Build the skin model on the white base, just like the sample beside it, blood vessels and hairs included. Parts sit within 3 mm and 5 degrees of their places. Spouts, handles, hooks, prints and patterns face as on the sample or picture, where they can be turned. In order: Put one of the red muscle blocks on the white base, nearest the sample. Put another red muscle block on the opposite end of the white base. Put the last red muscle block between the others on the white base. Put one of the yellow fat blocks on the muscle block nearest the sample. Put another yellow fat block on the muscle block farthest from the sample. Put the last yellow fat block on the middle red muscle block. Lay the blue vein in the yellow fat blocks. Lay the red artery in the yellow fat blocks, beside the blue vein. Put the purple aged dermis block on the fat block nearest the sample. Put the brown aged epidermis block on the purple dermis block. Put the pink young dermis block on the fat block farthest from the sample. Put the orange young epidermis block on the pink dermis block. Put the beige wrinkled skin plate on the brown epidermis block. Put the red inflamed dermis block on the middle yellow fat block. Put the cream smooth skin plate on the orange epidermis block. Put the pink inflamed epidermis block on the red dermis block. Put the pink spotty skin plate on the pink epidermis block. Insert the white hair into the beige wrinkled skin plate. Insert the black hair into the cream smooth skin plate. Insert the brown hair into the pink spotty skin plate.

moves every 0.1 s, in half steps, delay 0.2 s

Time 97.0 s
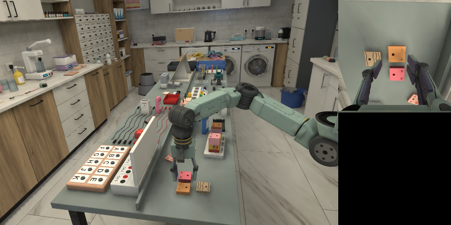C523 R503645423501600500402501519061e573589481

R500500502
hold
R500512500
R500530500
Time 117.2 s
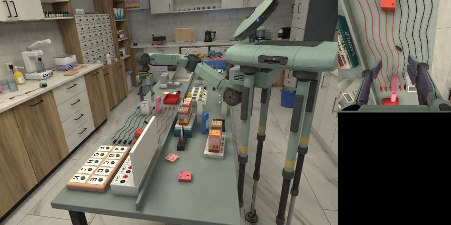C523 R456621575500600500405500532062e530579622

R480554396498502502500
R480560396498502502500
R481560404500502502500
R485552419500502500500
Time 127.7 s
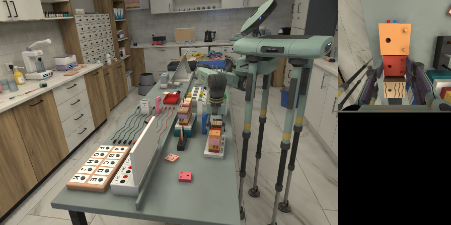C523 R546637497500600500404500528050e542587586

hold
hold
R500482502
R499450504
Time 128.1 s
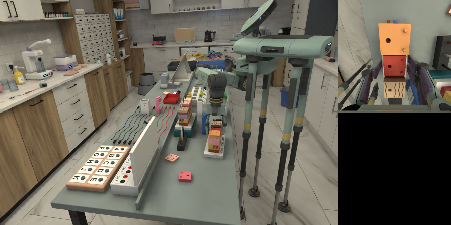C523 R546637497500600500404500528062e542587586

R495422520498504500500
R487410547500512500500
R477418578500522500500
R470442601500530500500
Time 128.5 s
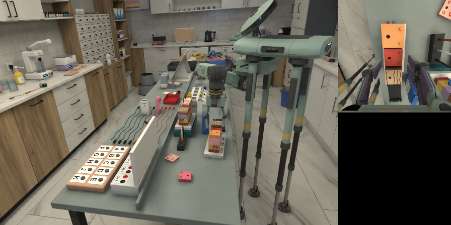C523 R545625500500600499405500530062e544582587

R466456616500538498500e467488606
R467462619502542498500e471500605
R465462620502546498500e485488609
R465462620502548500500
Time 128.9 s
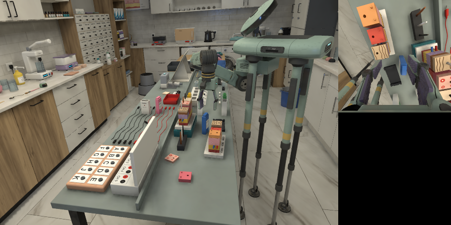C523 R539612522500600499414501552062e539575606

R465464624502552500500
R465468624502554498500e503500607
R464478626502558498500e503514605
R465496624502560498500e515510609
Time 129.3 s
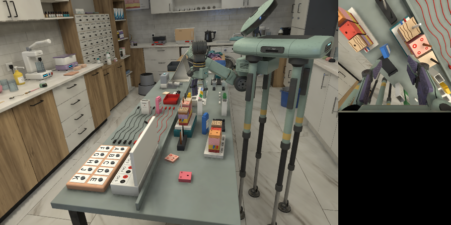C523 R531604548499600499438500579062e538571631

R464508628502564498500e528504615
R465514624500562498500
R464522626500564498500
R467530623502564498500
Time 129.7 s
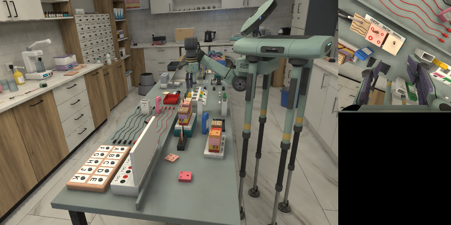C523 R524603574500600499479500598062e541573654

R467536623502564500500
R465538622502564500500e555518586
R465536620502564500500e554518576
R465536618502564500500
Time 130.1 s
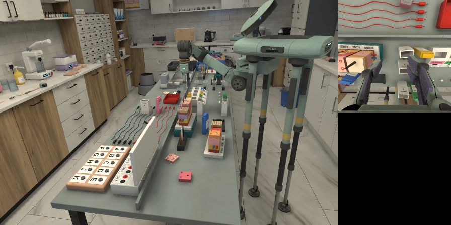C523 R516610601500600499526501596062e551575677

R467536619500564498500
R467536619500564498500
R465536620502562500500
R467536619502560500500e545516539
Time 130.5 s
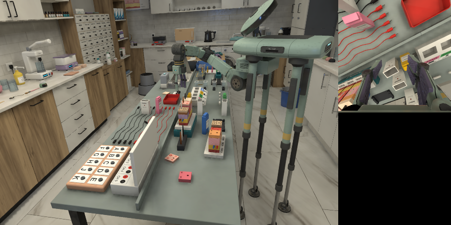C523 R509618627501600499569500573062e564578693

R467536619502560500500e540518534
R467536619502558500500e535516527
R465536620502558500500
R465536620502556502500
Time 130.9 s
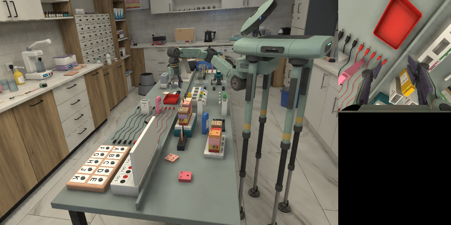C523 R501626653501600499594500535062e574582701

R467534619502552502500
R467534619502550500500
R465536618502548500500
R465536618502546500500
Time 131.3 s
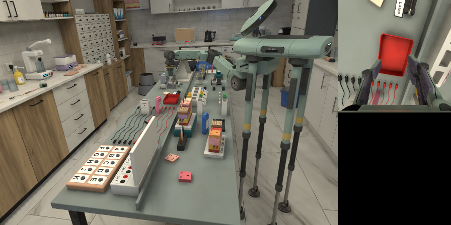C523 R494634679500600499600500494062e579585706

R465536620502542502500
R464536616502538502500
R470532603502532500500
R474526585502524500500
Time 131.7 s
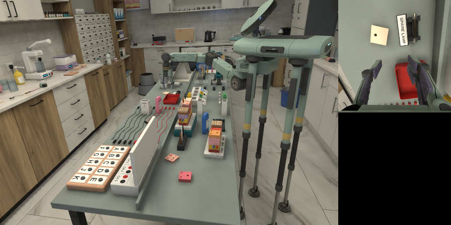C523 R486641705500600499592499461062e576590706

R483516552502514502500
R491506523
hold
hold
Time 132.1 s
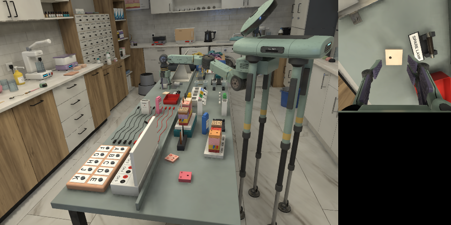C523 R482647721500600499584499446062e570595705

hold
hold
R500520500
R502540500
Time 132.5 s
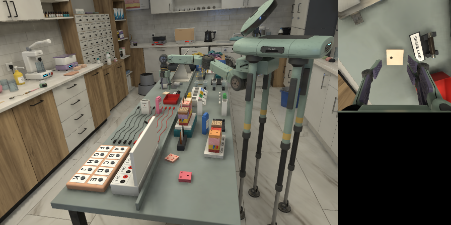C523 R482646721500600500585500447062e570595704

R502544502
R500532500
R498522498
R500518500
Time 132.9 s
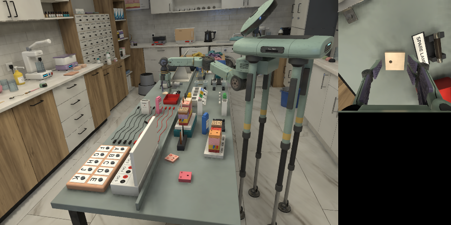C523 R482653721500600500585500447062e571598706

hold
R500504500
hold
R500500500
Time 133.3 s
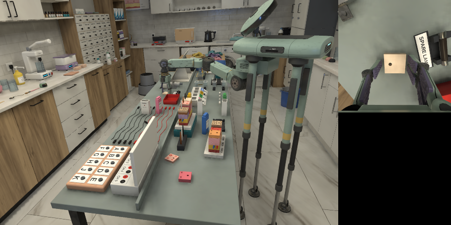C523 R482657721500600500585500447062e571599706

hold
hold
hold
R500500502
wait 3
R500500500500500500460
R502500500500500500460
R502500500500500500460
